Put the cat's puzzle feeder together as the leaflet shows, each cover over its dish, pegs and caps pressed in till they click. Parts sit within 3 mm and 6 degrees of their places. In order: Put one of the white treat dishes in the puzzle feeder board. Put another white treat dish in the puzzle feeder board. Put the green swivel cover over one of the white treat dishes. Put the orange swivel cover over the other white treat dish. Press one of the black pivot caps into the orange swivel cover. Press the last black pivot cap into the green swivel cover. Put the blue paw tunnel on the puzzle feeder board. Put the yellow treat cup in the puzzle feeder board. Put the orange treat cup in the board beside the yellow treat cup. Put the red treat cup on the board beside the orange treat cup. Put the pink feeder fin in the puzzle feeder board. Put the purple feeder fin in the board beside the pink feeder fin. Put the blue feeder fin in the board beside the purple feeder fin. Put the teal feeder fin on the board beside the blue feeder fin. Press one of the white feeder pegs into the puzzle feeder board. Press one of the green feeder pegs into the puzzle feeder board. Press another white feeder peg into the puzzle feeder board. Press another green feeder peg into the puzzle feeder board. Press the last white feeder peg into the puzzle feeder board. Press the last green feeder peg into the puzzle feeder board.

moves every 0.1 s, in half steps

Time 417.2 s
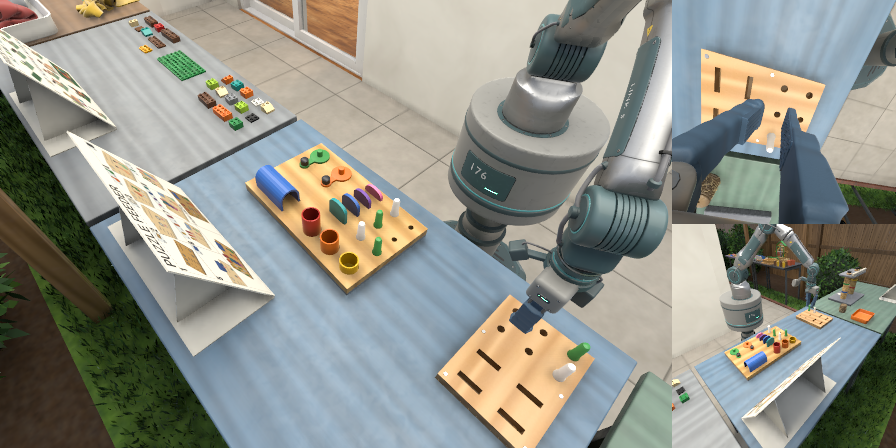C552 R581652325503600503575495566026e603526391

R576506442
R565512451
R554516457
R539520468
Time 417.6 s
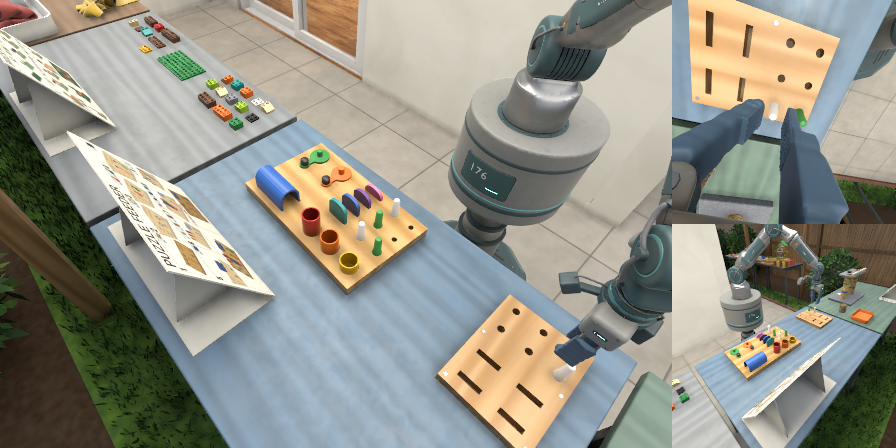C552 R598655311503600503575495566026e609532384

R526524480
R512524492
R504520498
R500512503
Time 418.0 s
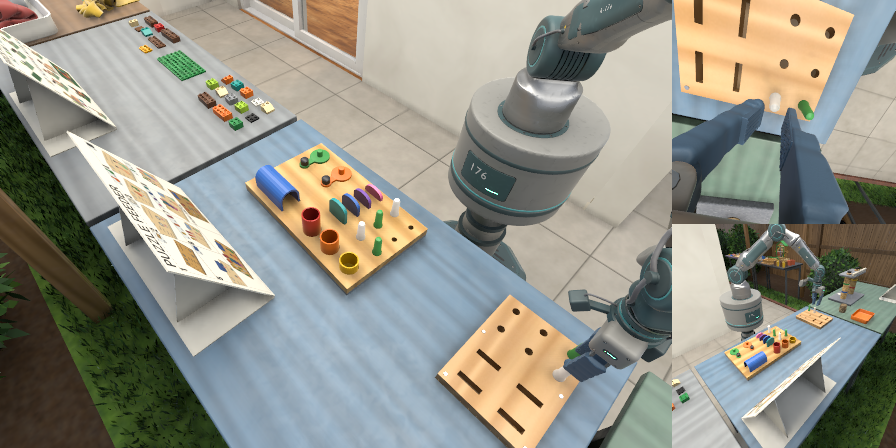C552 R601660308504600503575495566026e611536380

R500506503
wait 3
R500496503
hold
R499496504
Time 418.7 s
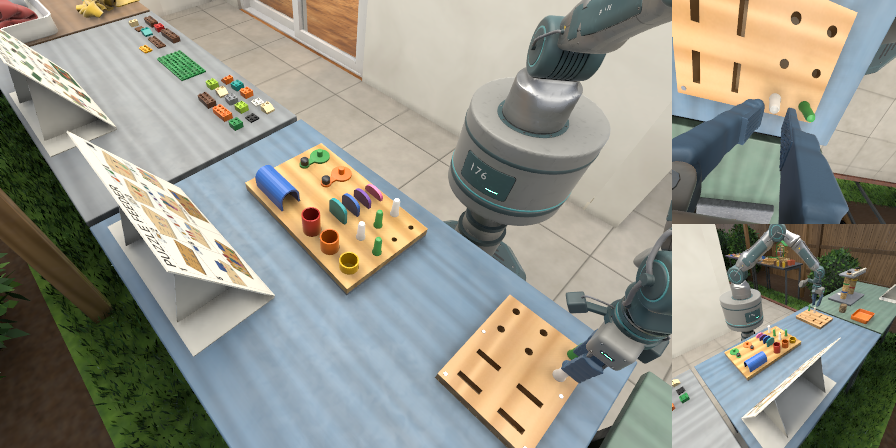C552 R601662308504600503575496566026e610536379

hold
R499496504
hold
hold
R500508500499500499500
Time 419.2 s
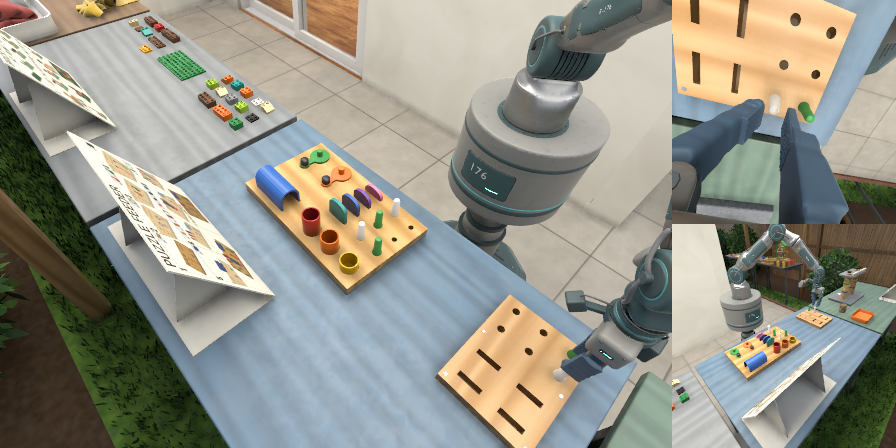C552 R601661309504600503575496566026e610536380

R499518499499498499500
R499530499
R499534501
R500534503
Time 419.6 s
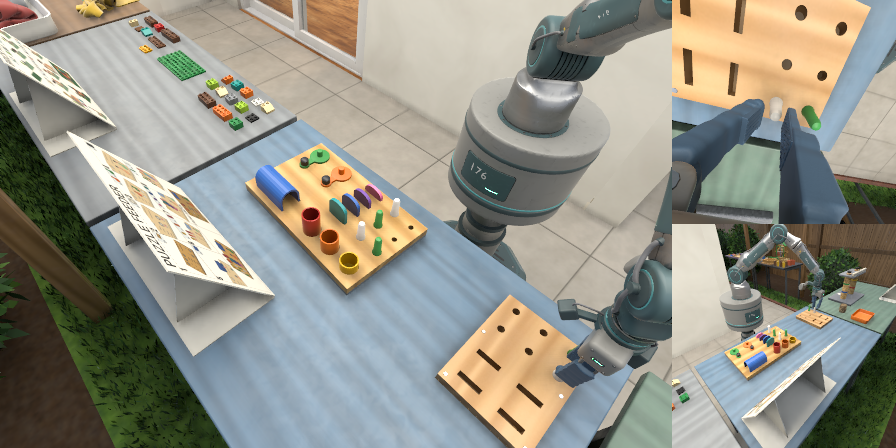C552 R601668308504600502574495567026e610540377

R499526501
R499516501
R499508501
hold
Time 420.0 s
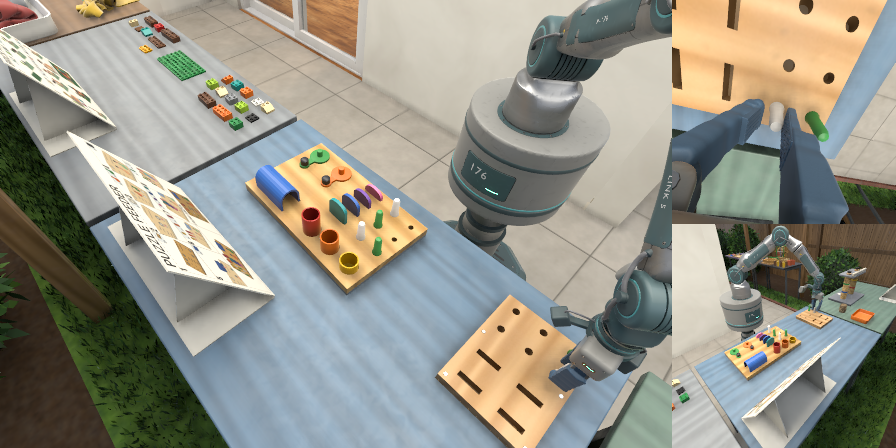C552 R601672308504600502574495567026e609542375

hold
R500498503500500500482
hold
hold
